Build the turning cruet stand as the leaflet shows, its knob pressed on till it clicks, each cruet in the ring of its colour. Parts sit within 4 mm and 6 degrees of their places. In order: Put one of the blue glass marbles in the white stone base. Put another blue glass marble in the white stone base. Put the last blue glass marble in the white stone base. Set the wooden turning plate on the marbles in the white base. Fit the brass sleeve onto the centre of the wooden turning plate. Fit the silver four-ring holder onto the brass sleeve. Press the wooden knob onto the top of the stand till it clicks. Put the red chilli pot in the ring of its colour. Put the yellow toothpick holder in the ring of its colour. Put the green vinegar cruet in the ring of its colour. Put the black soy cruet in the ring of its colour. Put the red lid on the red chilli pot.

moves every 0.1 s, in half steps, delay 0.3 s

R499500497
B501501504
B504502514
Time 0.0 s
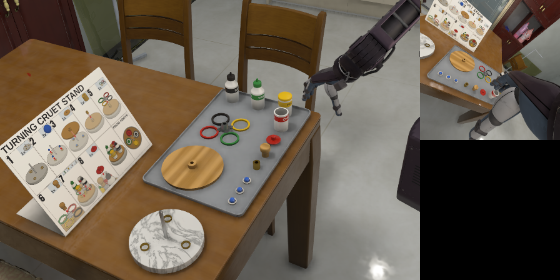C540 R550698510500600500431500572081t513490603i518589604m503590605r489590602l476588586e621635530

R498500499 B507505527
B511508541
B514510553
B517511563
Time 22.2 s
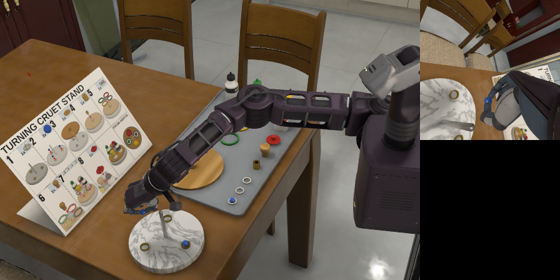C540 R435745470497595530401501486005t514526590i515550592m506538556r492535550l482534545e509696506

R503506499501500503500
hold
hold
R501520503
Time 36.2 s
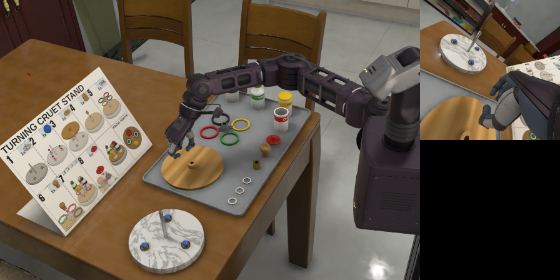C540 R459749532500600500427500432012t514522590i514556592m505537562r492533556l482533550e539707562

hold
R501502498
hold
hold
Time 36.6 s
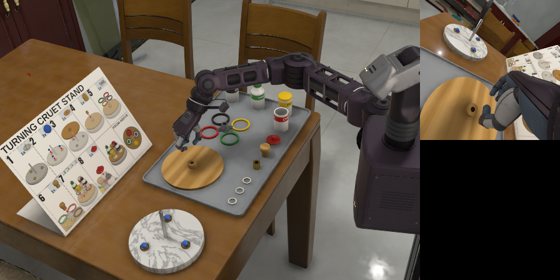C540 R462755543500600500425500434012t514522590i514556592m505537562r492533556l482533550e544709565

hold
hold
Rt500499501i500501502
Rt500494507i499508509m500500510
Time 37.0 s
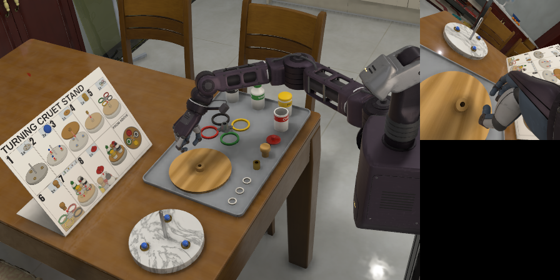C540 R462755543500600500425500434012t514522590i514556592m505537562r492533556l482533550e544709565

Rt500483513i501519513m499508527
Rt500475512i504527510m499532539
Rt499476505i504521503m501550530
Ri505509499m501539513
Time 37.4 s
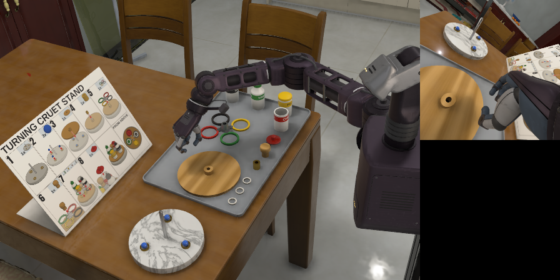C540 R462755543500600500425500434018t514518595i514562599m505536569r492533556l482533550e544709565

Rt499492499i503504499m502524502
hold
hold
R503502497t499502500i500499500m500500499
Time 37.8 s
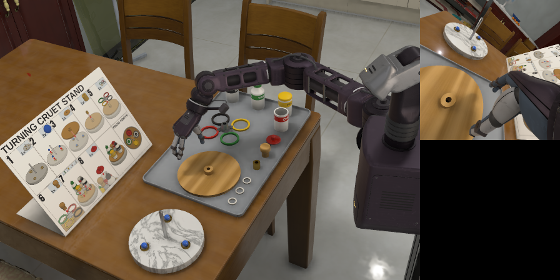C540 R462755543500600500425500434079t514492604i519584606m505583605r492533556l482533550e544709565

R516510488t499516501i500488501m500488499
R532520479i500488501
R548534469t500513500i500491499m500488500
R555544465t500511500i500492499m500488500
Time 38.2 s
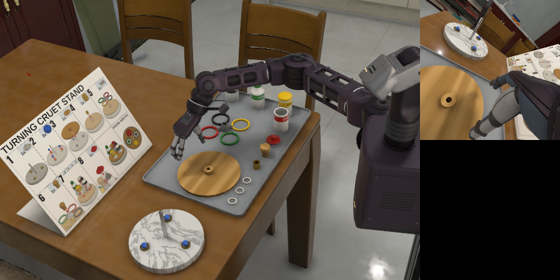C540 R462755542500600500425500434081t513492604i520586605m506588605r492533556l482533550e544709565

R547548471t500507500i500490500m500489500
R534544479t500506500i500498500m500499500
R518536489501500498500t501508499i500498500m500499500r500500498l500501498
R508524494t500501500m500499500r500501500l501500500
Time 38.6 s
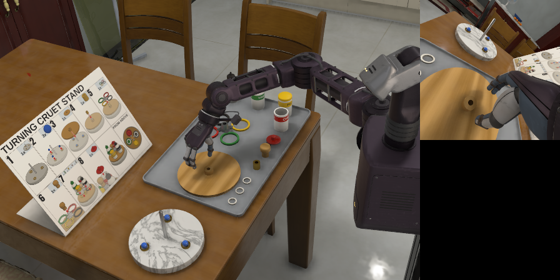C540 R471763537500600500425500434049t512510604i520572605m506571605r492533556l482533550e550712569

R501512496t500503500i500496500m500495500r500501499l501500499
Rt500499500i500499500m500499500r500500501l500500501
Rt500498500i500498500m500498500
Rt500497500
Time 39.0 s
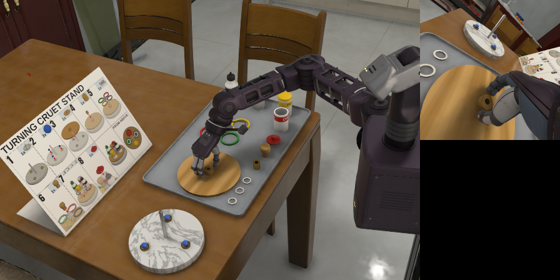C540 R475769535500600500425501434040t513515604i520568605m506568605r492534555l482533549e553714570

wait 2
R501500498
Rt500505500i500495500m500495500
hold
Ri500495500m500495500
Rt500504500i500495500m500495500
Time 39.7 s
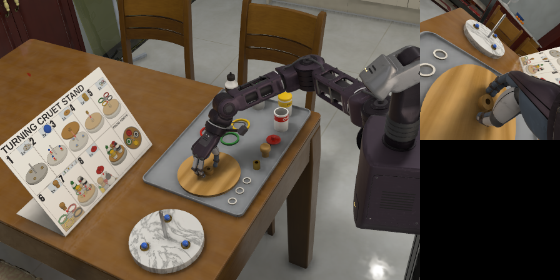C540 R474770535500600500425501434039t513513604i519566605m506565605r492534556l482533550e553715570

Ri500495500m500495500
Rt500503500i500495500m500495500
Rt500504500i500495500m500495500
Rt500501500i500499500m500499500
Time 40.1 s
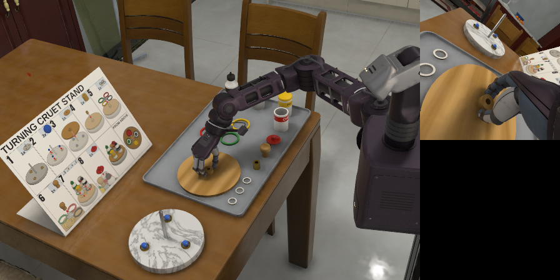C540 R474770535500600500425501434027t513519604i519559605m506558605r492534556l482533550e553715570

Rt500507499i500497499m500498499r500500499l501500499
Rt501512497i499495498m499496498r500500497l501500498
R501490498t501514496i499494498m499495497
R499472496t501514496i499492498m500493497r500500497l500500498
R495446484m500493498l500500498e494470500
R486426464r500500498
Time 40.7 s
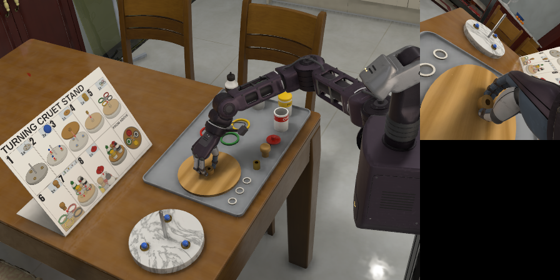C540 R474770535500600500425501434022t513521604i520556605m505555605r492534554l482533549e553715570

R476414442500502500500t501513497r500500498l501500498
R469418425500504500500
R466426416r500500498l500500498
R463432411499504502500
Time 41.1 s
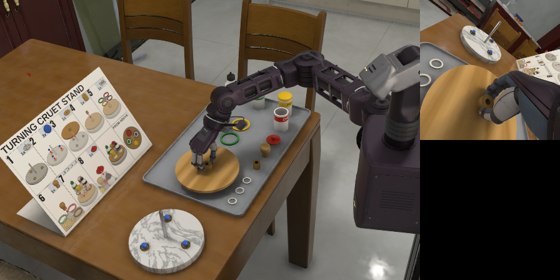C540 R473761532500600500425500434021t513522604i520556605m505555605r492533552l482533547e551710570

R462438408
R461442404500504500500r500501499l500501499
R460444401e439460441
R460448401500504500500
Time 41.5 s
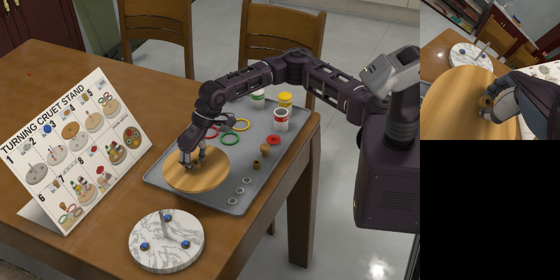C540 R466746517500600500423500436021t513521604i520555605m505555605r492533549l482533544e541704564

R458452401
R457458396499502502500r499501499l500501499
R460472401499502502500
R464492409499504502500
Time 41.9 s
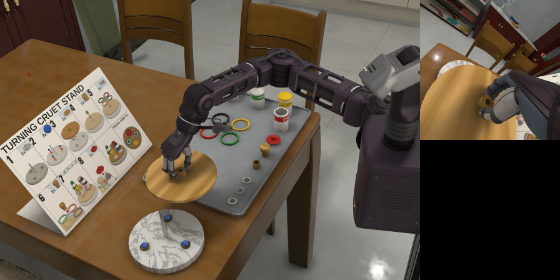C540 R458736498501600500422501438021t513521604i520555605m505555605r492534548l482534544e529697552

R471512432
R483530459r500501499
R495530484
R500518494e499502497
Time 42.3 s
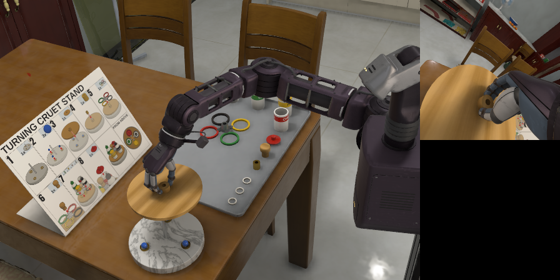C540 R449730479500600500421500439021t513521604i520555605m505555605r491535547l482535543e518694536

hold
hold
hold
R501510498
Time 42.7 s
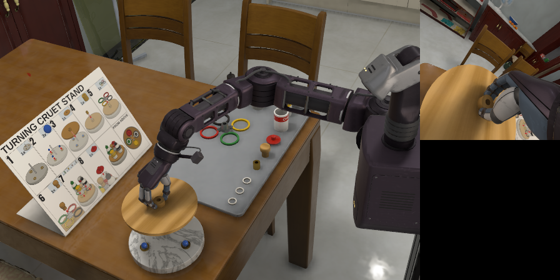C540 R447736474500600500420500440021t513521604i520555605m505555605r491536547l482535543e515696532

R500522500
R501530498
R503532499
R503540499
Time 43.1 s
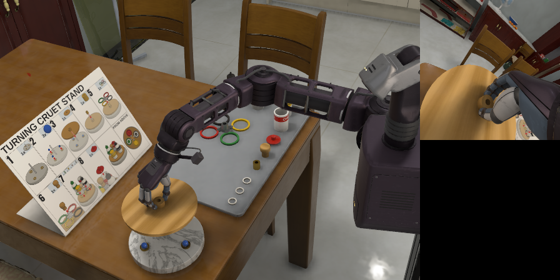C540 R447736473500600500420500440021t513521604i520555605m505555605r491536547l482535543e515696532

R503550499
R501558498
R501558498
R503556499
